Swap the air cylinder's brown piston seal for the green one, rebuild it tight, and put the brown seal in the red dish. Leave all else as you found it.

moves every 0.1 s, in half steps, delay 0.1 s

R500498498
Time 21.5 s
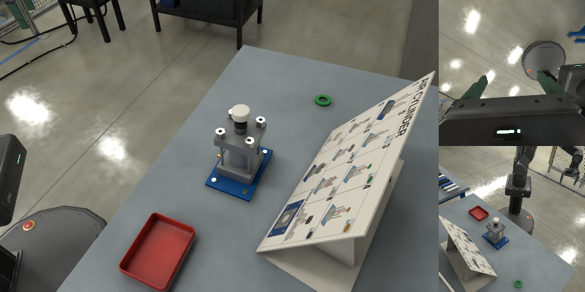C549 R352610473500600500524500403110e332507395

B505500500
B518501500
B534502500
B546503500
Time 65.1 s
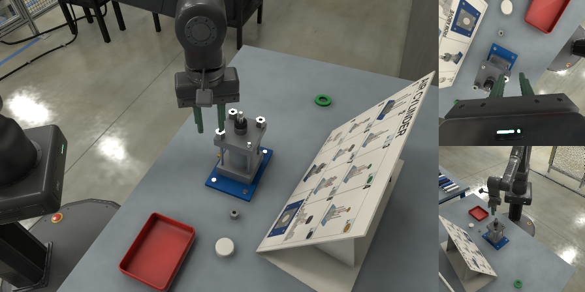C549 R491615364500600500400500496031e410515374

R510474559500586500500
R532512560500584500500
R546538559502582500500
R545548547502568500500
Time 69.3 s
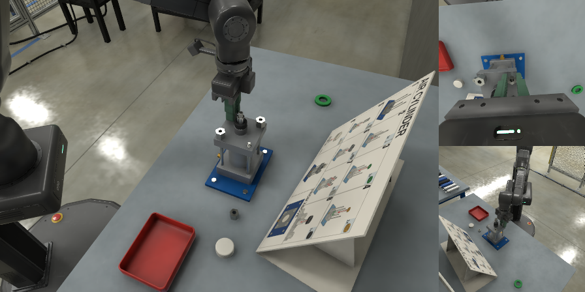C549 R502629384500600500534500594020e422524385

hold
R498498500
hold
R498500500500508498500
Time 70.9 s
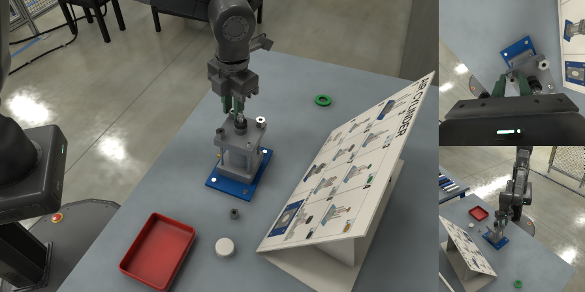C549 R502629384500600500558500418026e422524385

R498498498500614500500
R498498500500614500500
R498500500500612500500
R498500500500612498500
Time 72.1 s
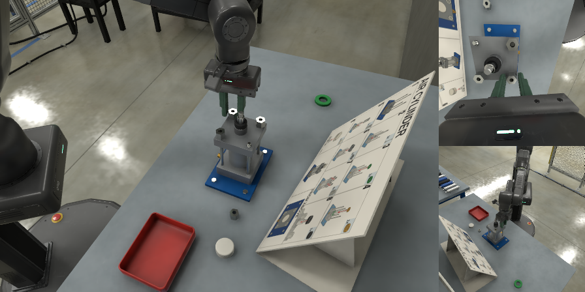C549 R502629384500600500409500541026e422524385

R498498500500566500500
R498498500
hold
R498498500500492500500
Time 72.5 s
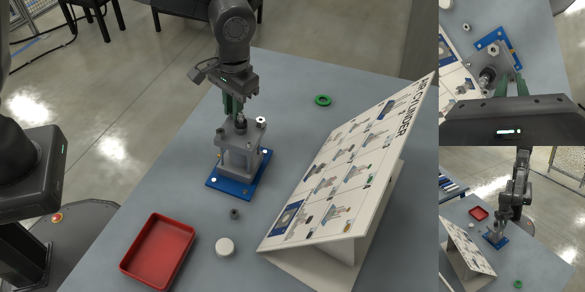C549 R502629384500600500433500574018e422524384

R498498500500452500500
R498498500500408500500
R498498500500390498500
R498498500500386498500
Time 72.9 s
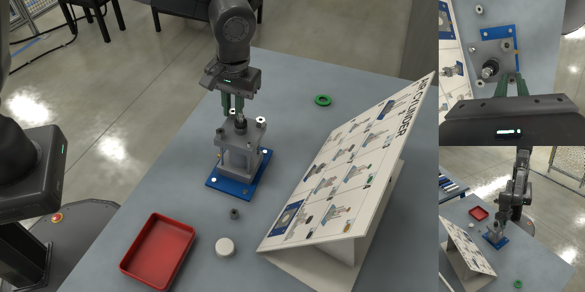C549 R502629384500600500406500535018e422524384

R498498500500386500500
R498498500500386500500
R498498500500386500500
R498498500500386500500
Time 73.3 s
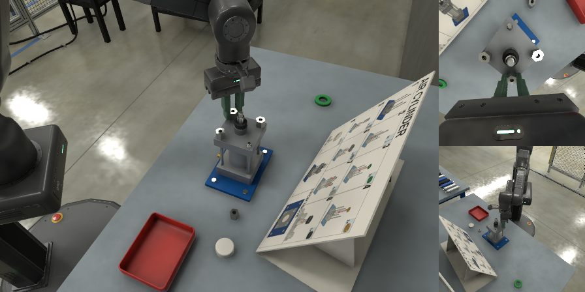C549 R502629384500600500413500451018e422524385

R498498500500386500500
R498498500500386500500
R498498500500386500500
R498498500500386500500
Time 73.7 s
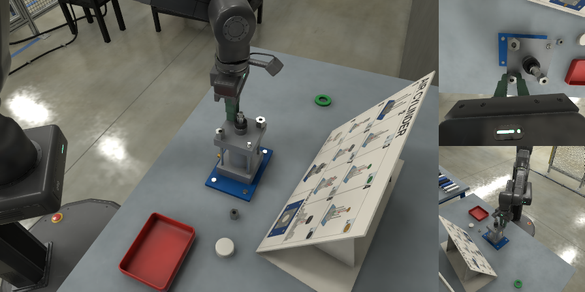C549 R502629384500600500482500402018e422524385

R498498500500386500500
R498498500500386500500
R498498500500386500500
R498498500500386500500
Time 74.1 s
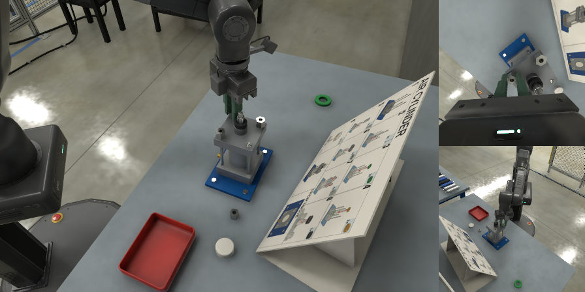C549 R502629384500600500564500423018e422524385

R498498500500386500500
R498498500500386500500
R498498500500386500500
R498498500500386500500
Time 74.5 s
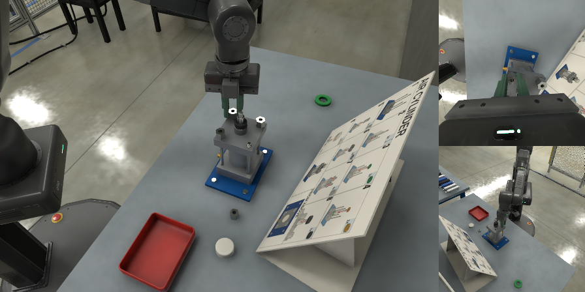C549 R502629384500600500600500499018e422524385

R498498500500386500500
R498498500500386500500
R498498500500386500500
R498498500500394500514
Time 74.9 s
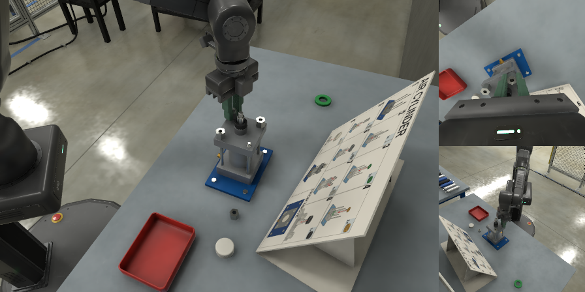C549 R502629384500600500565500576018e422524385

R496498500500436500508
R496498500500478500500
R498498500
hold
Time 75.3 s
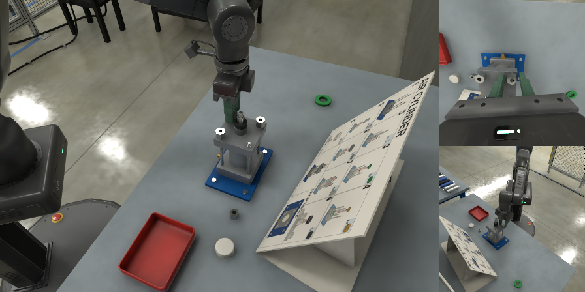C549 R502629384500600500530500595032e422524385

hold
hold
hold
R498498500500548500500
R498498500500596500500
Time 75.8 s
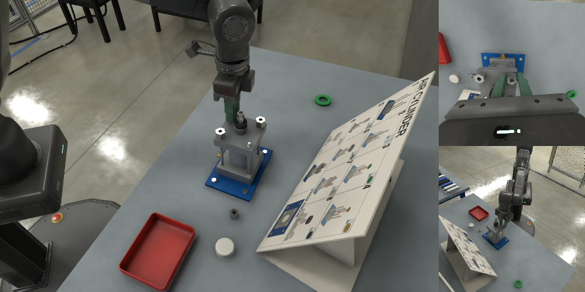C549 R502629384500600500535500594026e422524385

R498498500500612500500
R498500500500614500500
R498500500500616500500
R498498500500614500500
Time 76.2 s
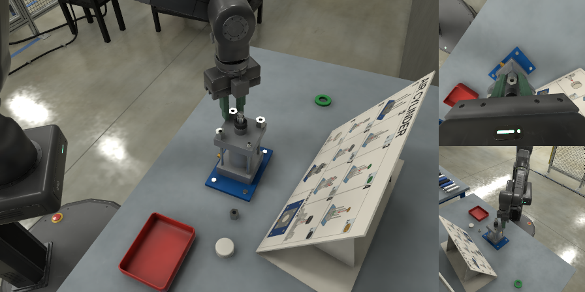C549 R502629384500600500594500535026e422524385

R498498500500614500500
R498498500500614500500
R498498500500614500500
R498498500500614500500
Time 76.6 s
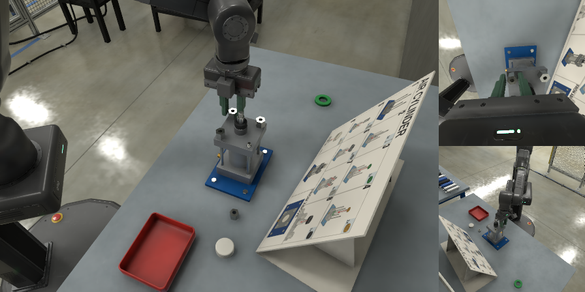C549 R502629384500600500587500451026e422524385

R498498500500614500500
R498500500500614500500
R498500500500614500500
R498498500500614500500
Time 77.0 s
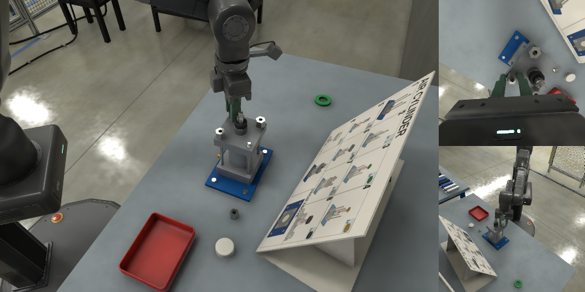C549 R502629384500600500518500402026e422524385

R498498498500614500500
R498498498500614500500
R498498500500614500500
R498498500500614498500
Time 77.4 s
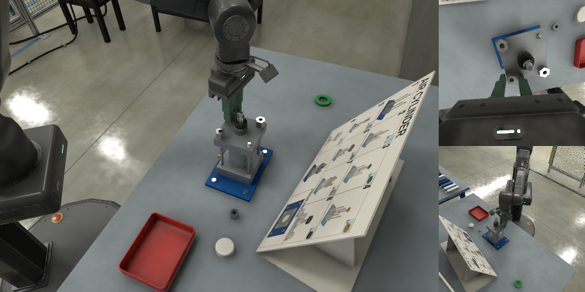C549 R502629384500600500436500423026e422524385

R498500500500614498500
R498498500500612500500
R498498500502612500500
R498498500500614500500
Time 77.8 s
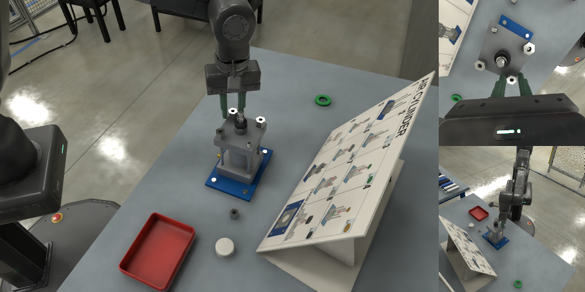C549 R502629384500600500400500499026e422524385

R498498500500614500500
R498500500500606500474
R498500498500566500500
R498498500500522498500
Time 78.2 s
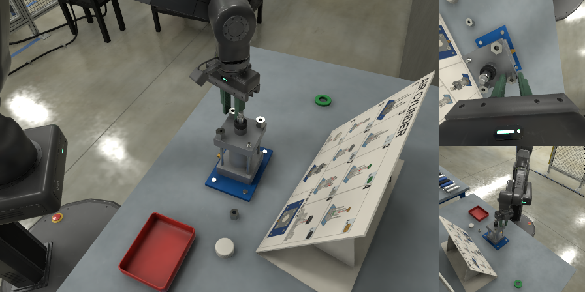C549 R502629384500600500430500571026e422524385

R498498500500504498500
hold
hold
R498498500500492500500
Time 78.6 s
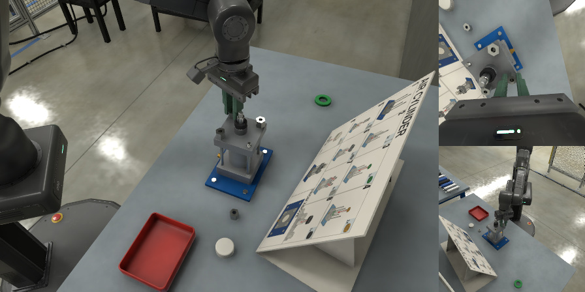C549 R503629384500600500433500574018e422524385

R498498500500450500500
R498498500500408500500
R498498500500390500500
R498498500500386500500
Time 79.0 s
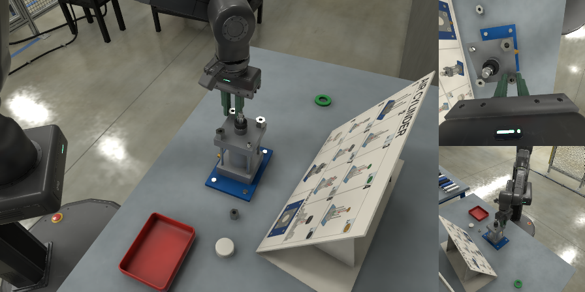C549 R502629384500600500406500535018e422524385

R498498500500386500500
R498498500500386500500
R498498500500386500500
R498498500500386500500
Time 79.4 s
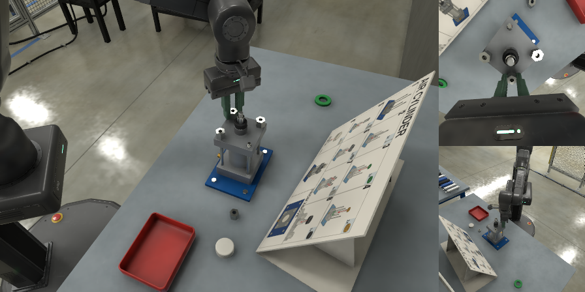C549 R502629384500600500413500451018e422524384

R498498500500386500500
R498498500500386500500
R498498500500386500500
R498498500500386498500
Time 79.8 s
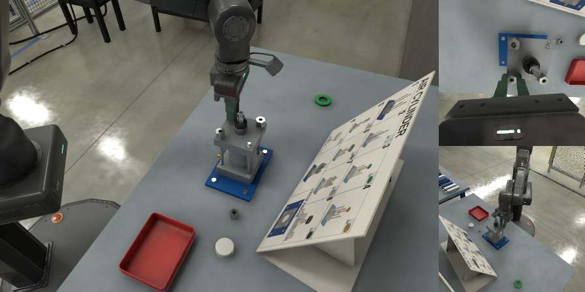C549 R502629384500600500482500402018e422524384

R498498500500386498500
R498498500500386500500
R498498500500386500500
R498498500500386498500
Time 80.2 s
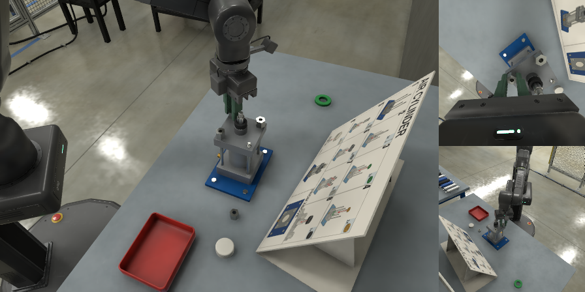C549 R502629384500600500563500423018e422524384

R498498500500386498500
R498498500500386500500
R498498500500386500500
R498498500500386498500
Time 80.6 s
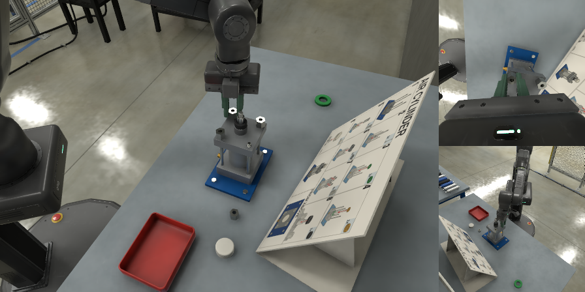C549 R502629384500600500600500499018e422524384

R498498500500386500500
R498498500500386500500
R498498500500386500500
R498498500500394500514
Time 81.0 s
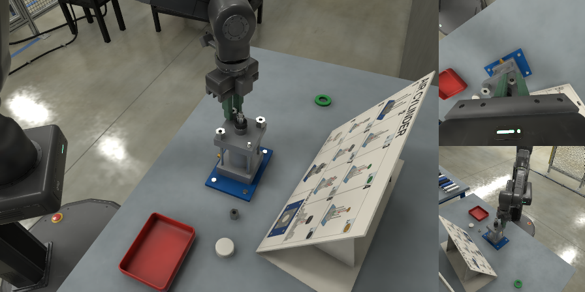C549 R502629384500600500565500576018e422524385

R496498500500434500508
R496498500500478500500
hold
R498498500
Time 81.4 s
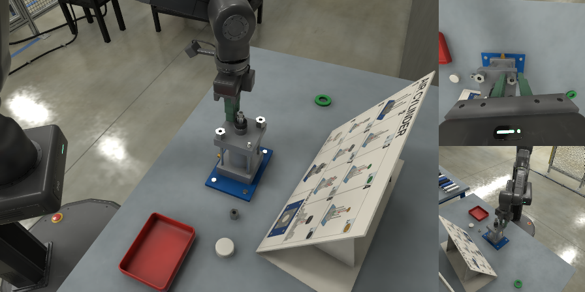C549 R502629384500600500530500595026e422524385

hold
R498500500500508500500
R498498500500548500500
R498498500500592500500
R498498500500610500500
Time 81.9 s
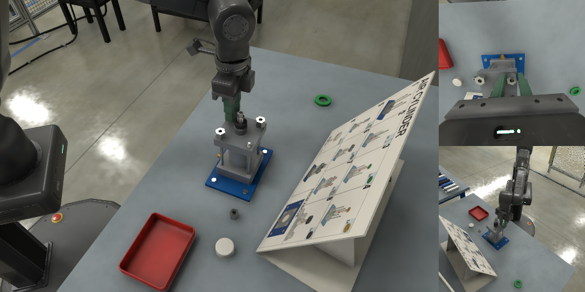C549 R502629384500600500545500589026e422524385

R498500500500614500500
R498498500500614500500
R498498500500614500500
R498498500500614500500
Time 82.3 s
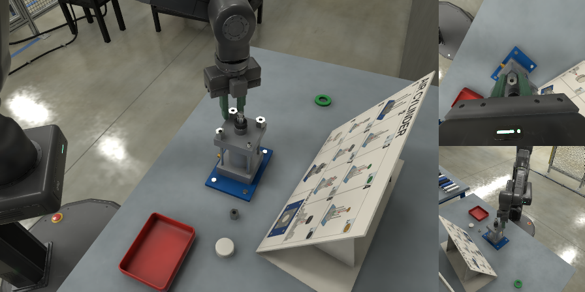C549 R502629384500600500597500525026e422524385

R498500500500614500500
R498498498500614500500
R498498498500614500500
R498498500500614500500
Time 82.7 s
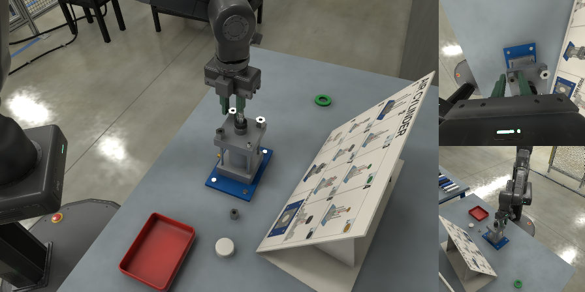C549 R502629384500600500581500442026e422524384

R498500500500614500500
R498498500500614500500
R498498500500614500500
R498498500500614500500
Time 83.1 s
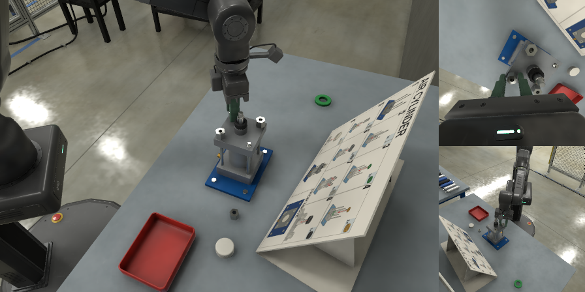C549 R502629384500600500507500400026e422524384

R498500500500614500500
R498498500500614500500
R498498500500614500500
R498498500500614500500
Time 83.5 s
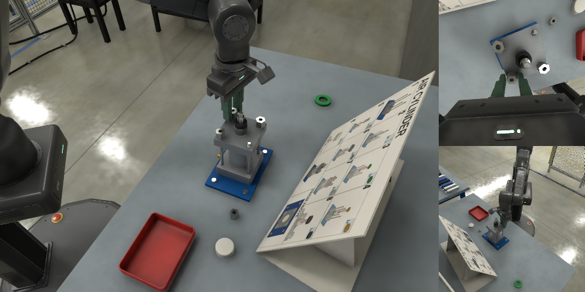C549 R502629384500600500428500430026e422524385

R498498500500614500500
R498498500500614498500
R498500500500614498500
R498500500500612500500
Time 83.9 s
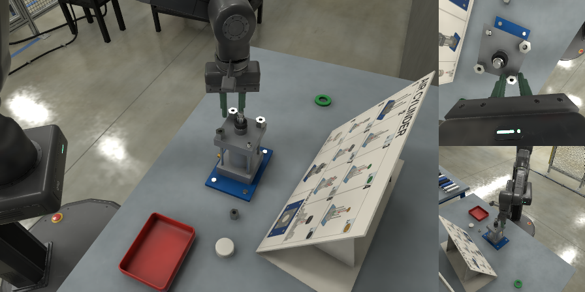C549 R502628384500600500401500511026e422524385

R498498500500604500474
R498498500500566500500
hold
R498498498500504500500
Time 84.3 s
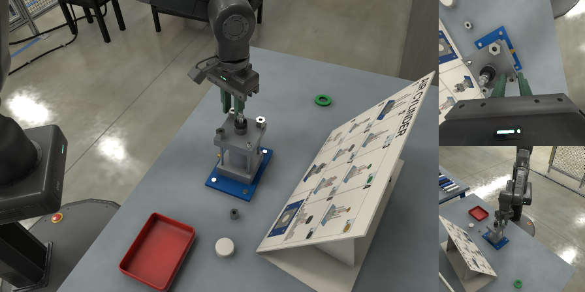C549 R502628384500600500431500573026e422524385

R498498500
hold
hold
hold
R498498500500450500500
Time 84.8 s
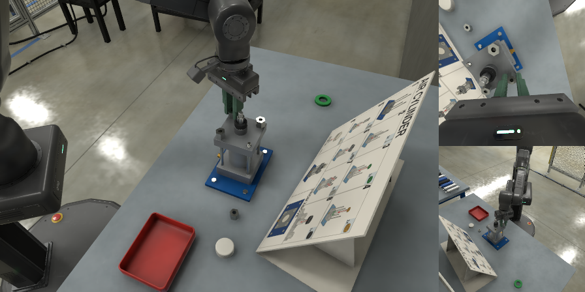C549 R502629384500600500433500574018e422524385

R496498500500402500500
R498498500500388500500
R498498500500386500500
R498498500500386500500
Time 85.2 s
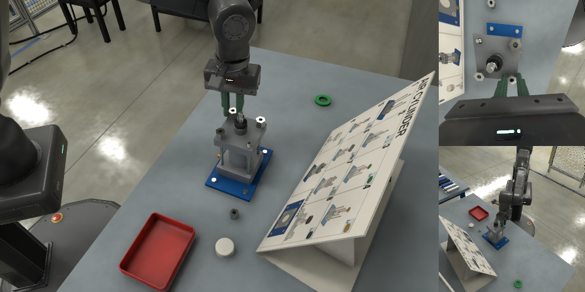C549 R502628384500600500401500514018e422524385

R498498500500386500500
R498498500500386500500
R498498500500386500500
R498498500500386500500
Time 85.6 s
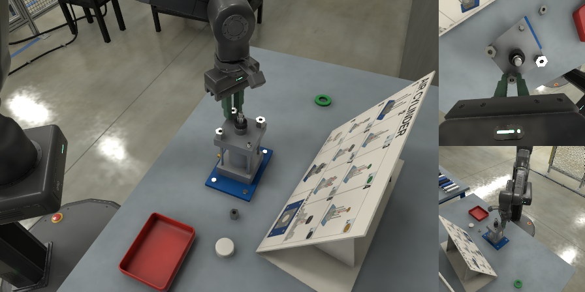C549 R502628384500600500426500433018e422524385

R498498500500386500500
R498498500500386500500
R498498500500386500500
R498498500500386500500
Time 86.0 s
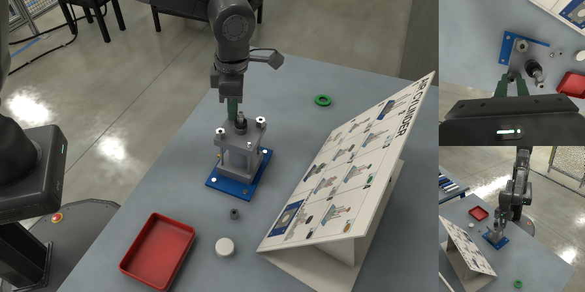C549 R502628384500600500503500400018e422524384

R498498500500386500500
R498498500500386500500
R498498500500386500500
R498498500500386500500
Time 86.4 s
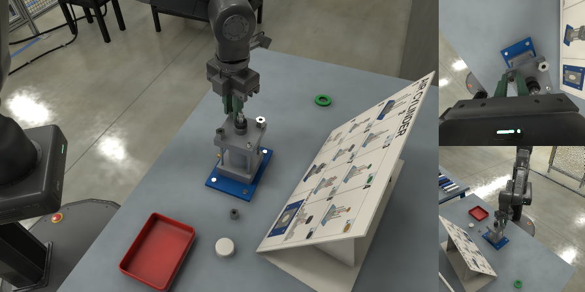C549 R502628384500600500579500438018e422524384

R498498500500386500500
R498498500500386500500
R498498500500386498500
R498498500500386498500
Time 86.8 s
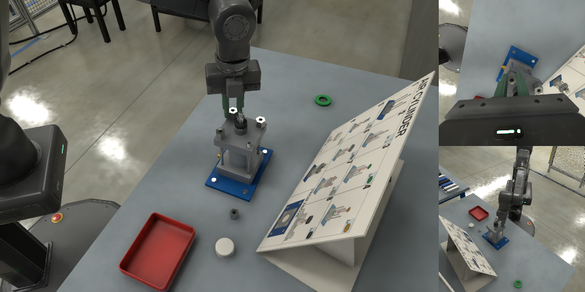C549 R502628384500600500598500521018e422524384

R498498500500386500500
R498498500500386500500
R498498500500394500515
R498498500500434500508
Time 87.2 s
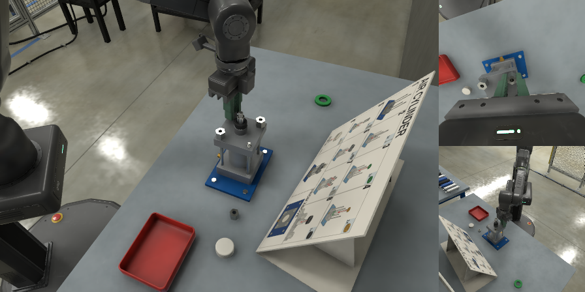C549 R502628384500600500548500588018e422524384

hold
hold
R498498500500508500500
R498500500500548500500
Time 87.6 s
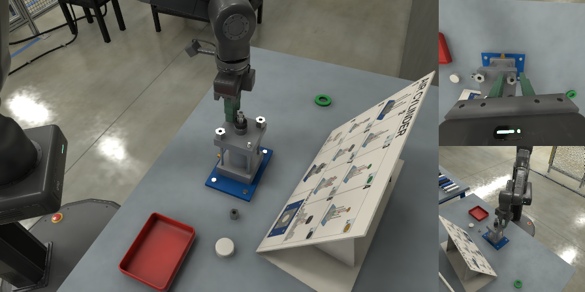C549 R502628384500600500531500595033e422524385

R498500500500592500500
R498498500500610500500
R498498500500614500500
R498498500500614500500
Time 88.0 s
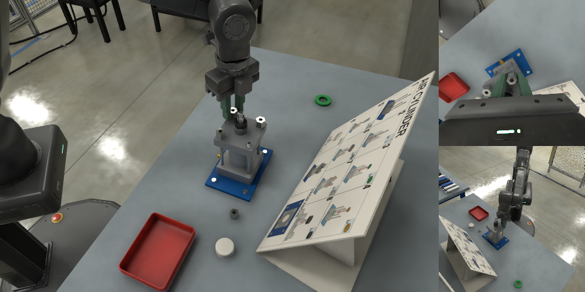C549 R502628384500600500584500555026e422524385

R498498500500614500500
R498498500500614500500
R498498500500614500500
R498498498500614500500
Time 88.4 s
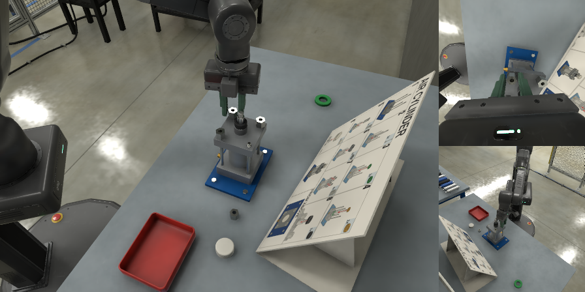C549 R502628384500600500596500471026e422524384

R498500498500614500500
R498500500500614500500
R498498500500614500500
R498498500500614500500
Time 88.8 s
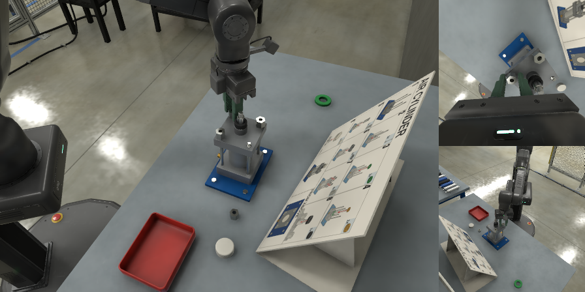C549 R502628384500600500539500408026e422524384

R496498500500614500500
R498498500500614500500
R498498500500614500500
R498500500500614500500
